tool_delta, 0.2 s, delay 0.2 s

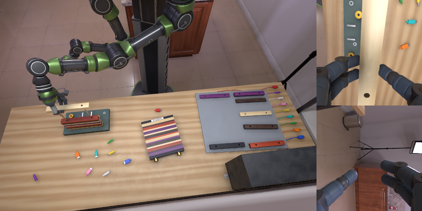R -720 956 809, -90 26 -36, -24 -97 -10, 34, tips 0 -26 146, 12 25 146, -12 25 146. L -483 780 407, 2 100 0, 10 0 -99, 22, tips 0 20 144, 12 -20 146, -12 -19 146. Base. Camera 1923, 0 88 47, 100 0 0

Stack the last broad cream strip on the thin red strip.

R500500500500500500499t500500499i500499500m500499500 L499500521500500500485t500482493i500516494m500516494 B500500500
